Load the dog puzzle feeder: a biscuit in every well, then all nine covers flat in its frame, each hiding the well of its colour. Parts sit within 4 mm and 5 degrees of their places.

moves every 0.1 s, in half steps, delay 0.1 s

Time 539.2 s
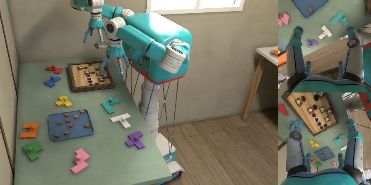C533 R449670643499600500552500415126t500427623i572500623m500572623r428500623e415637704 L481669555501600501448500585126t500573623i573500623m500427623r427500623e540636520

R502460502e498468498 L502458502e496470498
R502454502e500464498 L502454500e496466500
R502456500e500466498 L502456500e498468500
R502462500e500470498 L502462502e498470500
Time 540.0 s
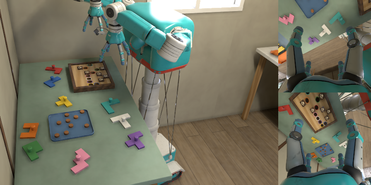C533 R448653643499600500552500415126t500427623i572500623m500572623r428500623e415623703 L481653555501600501448500586126t500573623i573500623m500427623r427500623e539623519

R502456500e498466498 L502458502e496468498
R502466500e498470498 L502466502e496472498
R502478500e498484498 L502478502e496484498
R502488502e498498498 L502488500e496498498
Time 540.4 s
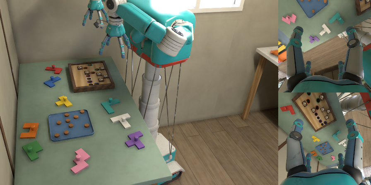C533 R448645643499600500552501415126t500427623i572500623m500572623r428500623e415616702 L481644555501600501448500585126t500573623i573500623m500427623r427500623e538616519

hold
hold
hold
hold
L502496502 E509501
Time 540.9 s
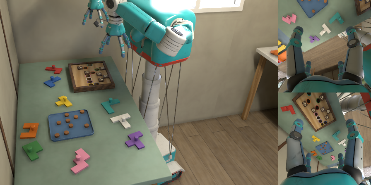C533 R449644643499600500552501415126t500427623i572500623m500572623r428500623e415615702 L481644555501600501448500586126t500573623i573500623m500427623r427500623e538616519

E533504
E564507
E589509
E596510
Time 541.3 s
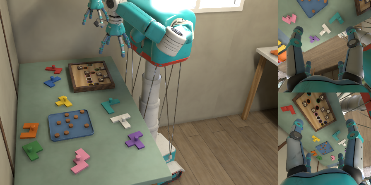C533 R448644643499600500552501415126t500427623i572500623m500572623r428500623e415615702 L481644555501600501448500586126t500573623i573500623m500427623r427500623e538616519

E581508
hold
hold
hold
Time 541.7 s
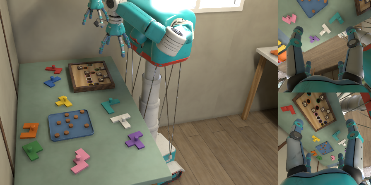C533 R448644643499600500552501415126t500427623i572500623m500572623r428500623e415615702 L481644555501600501448500586126t500573623i573500623m500427623r427500623e538616519

hold
hold
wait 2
B498500500
B488500500
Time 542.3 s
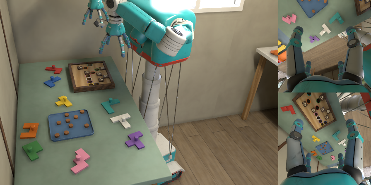C533 R448644643499600500552501415126t500427623i572500623m500572623r428500623e415615702 L481644555501600501448500586126t500573623i573500623m500427623r427500623e538616519

B472500500
B460500500
B456500500
R505496503 B460500500
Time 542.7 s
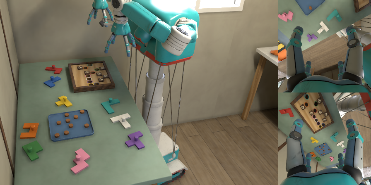C533 R457645649499600500552501415126t500427623i572500623m500572623r428500623e424615707 L489644560501600501448500586126t500573623i573500623m500427623r427500623e547616524

B471500500
B486500501
B496500508
B499500520
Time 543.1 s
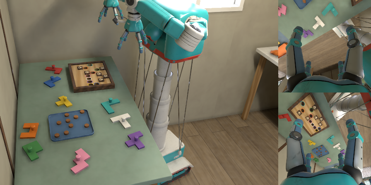C533 R468644655499600500552501415126t500427623i572500623m500572623r428500623e434615713 L501644567500600501448500585126t500573623i573500623m500427623r427500623e557616531

B499500535
R508496502 B500501546
L506496501 B501503555
B501505564
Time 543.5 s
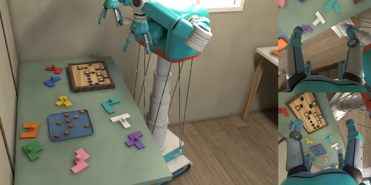C533 R469644649499600500560501420126t500427623i572500623m500572623r428500623e430615704 L509644564500600501441500581126t500573623i573500623m500427623r427500623e569616533

R498498496 B501505572
B501507575
R503496503 L504496504 B501511571
L501498501 B500513569
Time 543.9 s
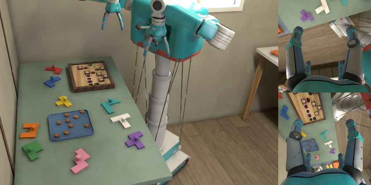C533 R473644632499600500575501434126t500427623i572500623m500572623r428500623e424615678 L530644558500600501425500567126t500573623i573500623m500427623r427500623e595616540

B501515569
L500498500 B502518566
B502520553
B502522537
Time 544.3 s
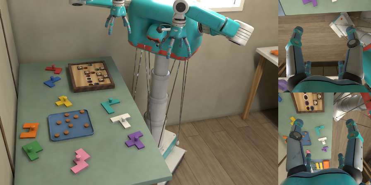C533 R481644618499600500587501451126t500427623i572500623m500572623r428500623e423615652 L552644557500600501413500549126t500573623i573500623m500427623r427500623e619616552

B502524527
B501525515
L500498500 B503526503
B512526501
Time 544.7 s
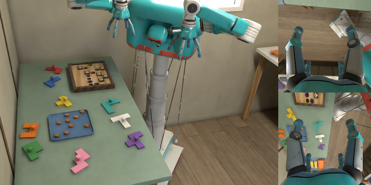C533 R484644611499600500591501459126t500427623i572500623m500572623r428500623e423615640 L560644556500600501409500542126t500573623i573500623m500427623r427500623e628616558

R501498502 B526527492
L496502491 B540526483
B549524479
B554523478
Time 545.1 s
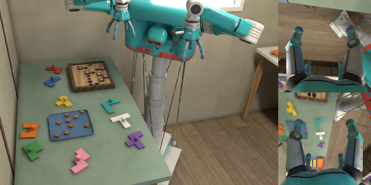C533 R483644600499600499593501462126t500427623i572500623m500572623r428500623e420615625 L561644548500600500408500538126t500573623i573500623m500427623r427500623e628616551

B554522478
B549522477
R503496507 B539521476
B525521476
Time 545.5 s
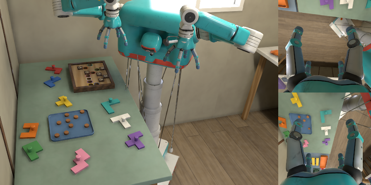C533 R474644577499600500593501463126t500427623i572500623m500572623r428500623e412615604 L552644526500600501407500538126t500573623i573500623m500427623r427500623e619616531

B511521475
B503521470
L500494509 B500519475
B500518476
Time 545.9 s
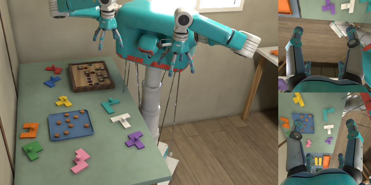C533 R469644575499600500591501458126t500427623i572500623m500572623r428500623e409615604 L545644520500600501409500542126t500573623i573500623m500427623r427500623e613616521

L500500496 B500518468
B499517459
R498498504 B499516453
B499513450
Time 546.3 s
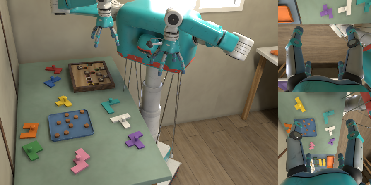C533 R465644581499600500586501449126t500427623i572500623m500572623r428500623e407615617 L535644519500600501414500551126t500573623i573500623m500427623r427500623e602616514

L500498500 B500512441
R500498500 B500510433
B500509427
B501506425
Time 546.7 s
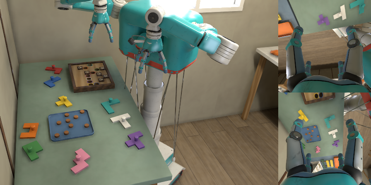C533 R459644594499600500576501435126t500427623i572500623m500572623r428500623e408615639 L517644520500600501424500565126t500573623i573500623m500427623r427500623e582616504

B501503424
R500498500 L500498500 B502501419
B502499417
B502497418
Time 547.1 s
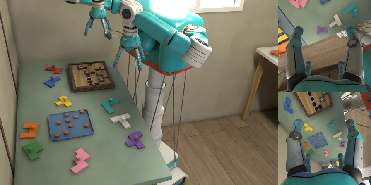C533 R454644612499600500560501420126t500427623i572500623m500572623r428500623e415615667 L494644526501600501441500581126t500573623i573500623m500427623r427500623e554616495

L500498500 B502494420
B503491423
B503489428
R497498501 B501487433
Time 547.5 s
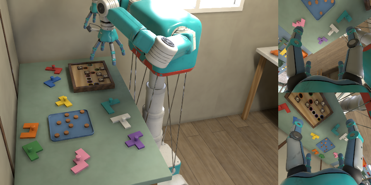C533 R453644630499600500539501408126t500427623i572500623m500572623r428500623e428615693 L471644538501600501462500592126t500573623i573500623m500427623r427500623e521616493

B501484441
B500482448
B500479457
B500478459
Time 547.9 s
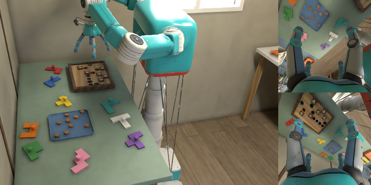C533 R454644644499600500521501402126t500427623i572500623m500572623r428500623e441615710 L455644550501600500480500598126t500573623i573500623m500427623r427500623e496616497

B500476466
B500475475
L506496498 B500474480
hold
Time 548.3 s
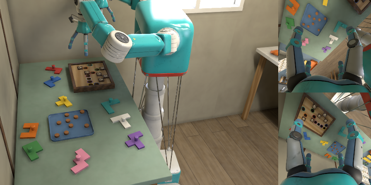C533 R455644651499600500512501401126t500427623i572500623m500572623r428500623e450615718 L447644557501600500489500599126t500573623i573500623m500427623r427500623e484616500

hold
hold
R500498498 L502498500
hold
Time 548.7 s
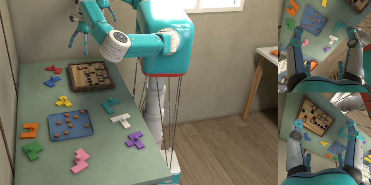C533 R457644652499600501510501401126t500427623i572500623m500572623r428500623e452615719 L448644558501600500490500600126t500573623i573500623m500427623r427500623e483616501

hold
hold
hold
hold
